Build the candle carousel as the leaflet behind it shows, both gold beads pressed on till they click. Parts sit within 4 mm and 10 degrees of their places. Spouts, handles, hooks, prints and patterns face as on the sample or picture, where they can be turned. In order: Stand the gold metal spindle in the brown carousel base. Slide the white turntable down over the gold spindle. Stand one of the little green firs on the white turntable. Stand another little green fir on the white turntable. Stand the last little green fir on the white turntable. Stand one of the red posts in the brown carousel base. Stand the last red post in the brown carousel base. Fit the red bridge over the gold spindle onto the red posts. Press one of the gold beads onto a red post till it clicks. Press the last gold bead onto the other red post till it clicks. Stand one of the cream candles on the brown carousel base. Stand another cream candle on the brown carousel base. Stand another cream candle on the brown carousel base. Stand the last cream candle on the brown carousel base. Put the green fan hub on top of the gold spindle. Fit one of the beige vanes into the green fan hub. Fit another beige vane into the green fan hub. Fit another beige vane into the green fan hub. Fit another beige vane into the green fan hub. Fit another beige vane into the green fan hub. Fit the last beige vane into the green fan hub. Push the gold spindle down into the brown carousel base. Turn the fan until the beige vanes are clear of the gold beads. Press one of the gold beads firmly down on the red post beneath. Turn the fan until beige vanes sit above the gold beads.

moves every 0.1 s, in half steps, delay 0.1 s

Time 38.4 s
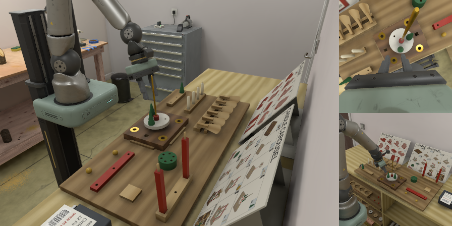C529 R483600464526593475421505438034e405485501

R541492586497536501500
R548498589497536501500
R548502589500536500500e558512532
R548504589500536500500
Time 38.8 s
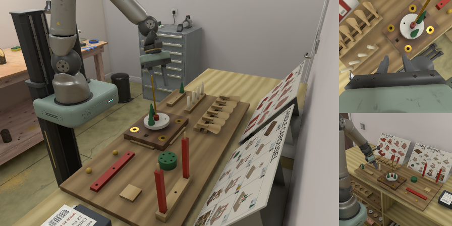C529 R492598483518593467408503461037e411485505

R548504590497536501500
R548504589497536501500
R548506589500536500500
R548512589500536500500
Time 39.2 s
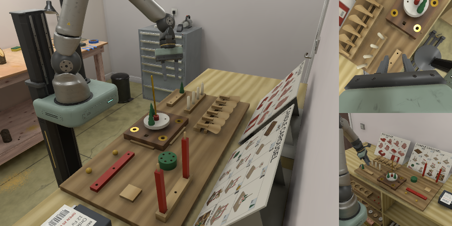C529 R503599503507592462401502487037e425490514

R549516587499534502500
R542524573499530502500
R531534551499524502500
R518540525499514502500
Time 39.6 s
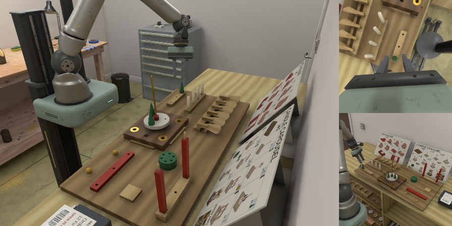C529 R512603520496592461401501512037e440498525

R507542505
R501528496501500498500
hold
hold
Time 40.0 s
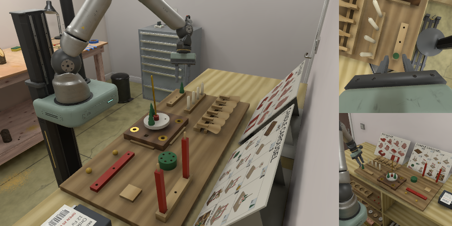C529 R514610522495592461401501516037e446503528

hold
R498512495
R497524490
R498534488
R498538488
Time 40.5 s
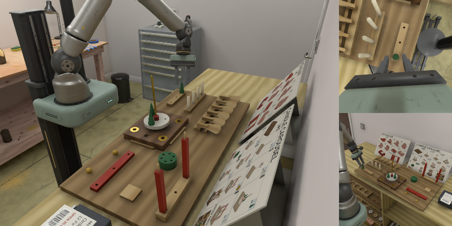C529 R514613520495592461401501516037e447504528

R499534491
R500524494
R499512497
hold
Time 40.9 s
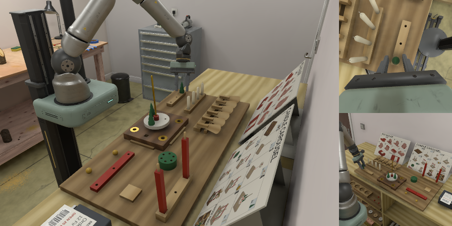C529 R514620518495592461401501516037e450506529

hold
R502498501500500500462
hold
R500500500
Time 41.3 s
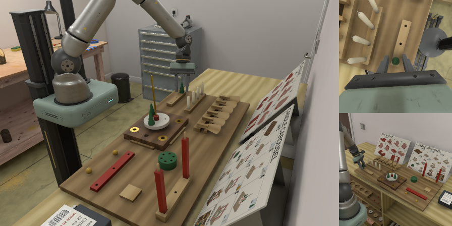C529 R513620518495592461401501516035e450506529

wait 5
R500502500
hold
hold
R499478497
R497456490499502502500
R490446466500512500500
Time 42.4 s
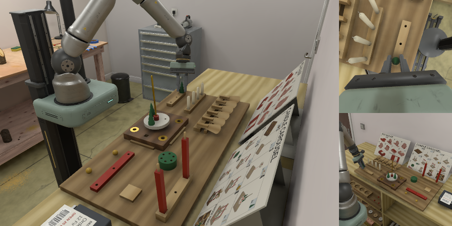C529 R513619518495592461401501516021e449505529

R483452441500522500500
R476460419502530501500
R471472406502536501500
R469480399502538501500
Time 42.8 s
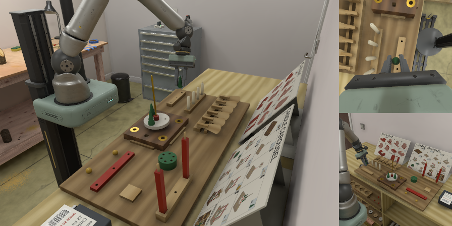C529 R510608507489592463405501530021e444500522

R469484399502538501500
R471486400502538501500
R471488400502538501500
R471490400500538500500
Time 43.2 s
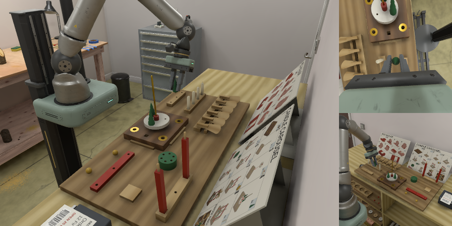C529 R503604485479593469417500556021e443498514

R471492400501536498500
R472494403501536498500
R472498403501536498500
R476510415502534501500
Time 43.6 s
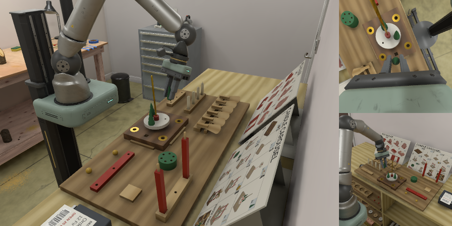C529 R497602463472593477437500577021e444498505

R479522429502528501500
R489534457500516500500
R495538481498506499500
R500526496498502499500
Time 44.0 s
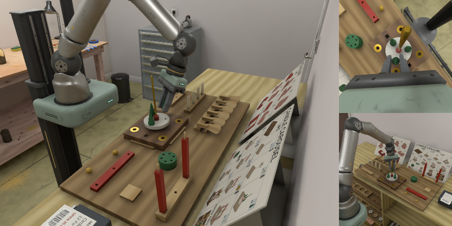C529 R493607447467593485454498589021e449502498

hold
hold
hold
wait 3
R500502500
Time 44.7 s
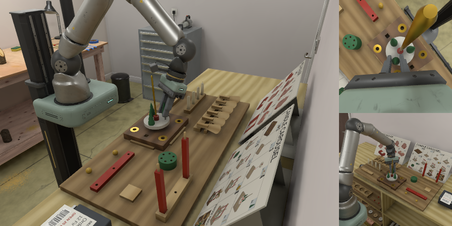C529 R493610447468593484455499589021e451503498

R500506500502500501500
R499510502
R500510500
R500510500
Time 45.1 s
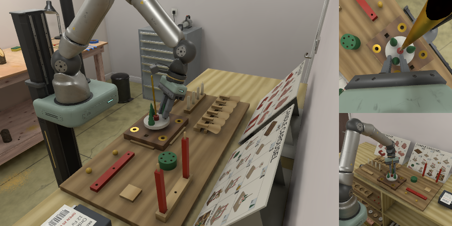C529 R493612447467593485455498589021e451504498

R500512500
R500512500
hold
R500506500
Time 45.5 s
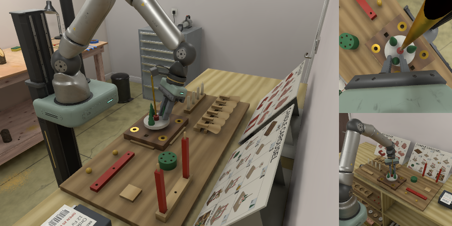C529 R493614447467593485455498589021e453505498

hold
hold
R500502500500500500510
hold
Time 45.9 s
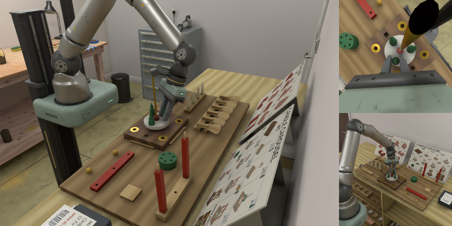C529 R493614447467593485455499589021e453505498

hold
hold
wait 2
R507476503
R515454506
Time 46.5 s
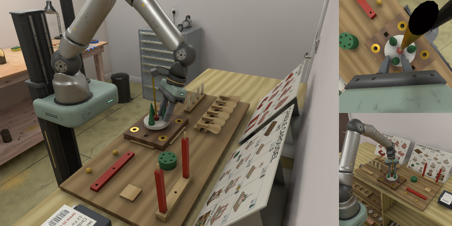C529 R493614447467593485455499589031e453505498

R520438504501492498500
R523432496501484498500
R519440486500474500500
R514458476498466499505
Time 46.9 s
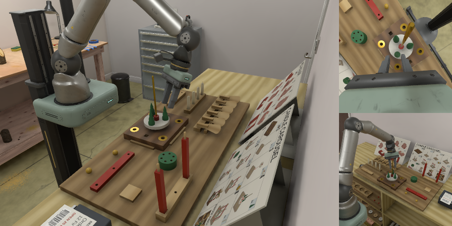C529 R497600447470594483447499585031e448502499

R510472470499464497500
R507480466501464498500
R504486463500464500500
R505488461500464500500
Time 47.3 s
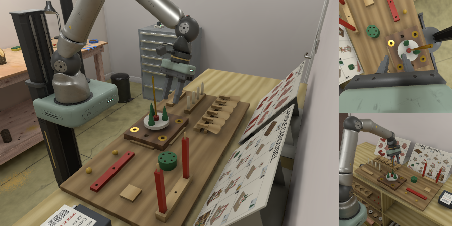C529 R499594440476594475426499567036e444499497

R503490460501464498500
R502492462501464498500
R500494461500464500500
R500494463500464500500
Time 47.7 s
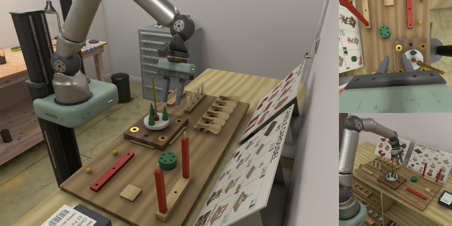C529 R500592432485594470411500545036e441497494

R500496463501464498500
R497496464501464498500
R495498464501464498500
R496498466501464498500
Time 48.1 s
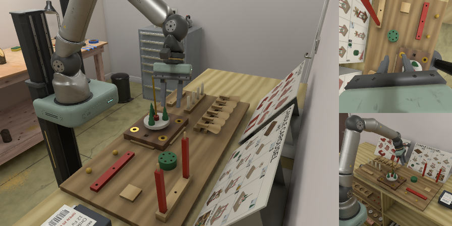C529 R500591424494594467402500518036e438496491

R495498465501464498500
R495500465500462500500
R495500465500464500500
R496500466501464498500
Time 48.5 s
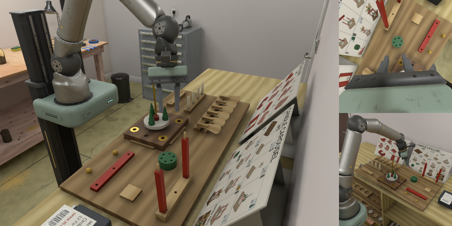C529 R498591416504594468400501490036e434495487

R495502465501464498500
R492502467500464500500
R494502467500464500500
R495502465502464501500
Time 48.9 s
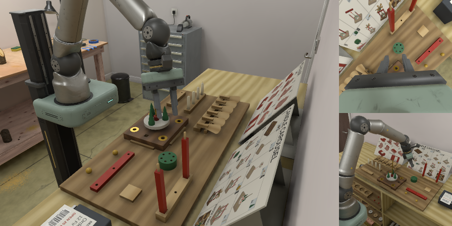C529 R497591408513595470407501464036e430495481

R496502466503464499500
R496504466501462498500
R496504466500462500500
R497504464502464501500
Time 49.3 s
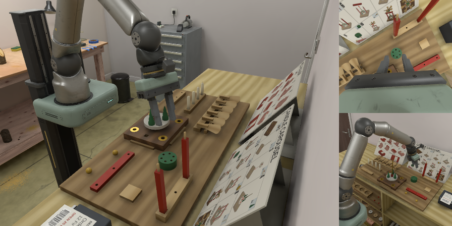C529 R496592402520595475418502442036e427496474

R499504465502464501500
R500508463501464498500
R507512462501466498500
R516516461500470500500
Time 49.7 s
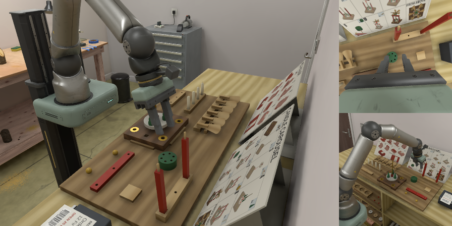C529 R496593394526595483437503422036e425499465

R526520467500480500500
R529522477500490500500
R520514489
hold
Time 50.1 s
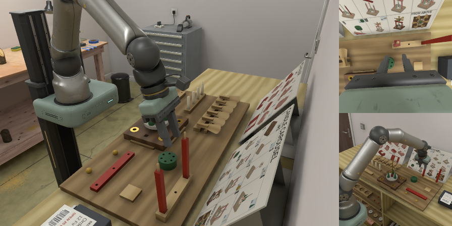C529 R501597387528595487451503413036e428505456

R500500500500500500500
hold
hold
hold
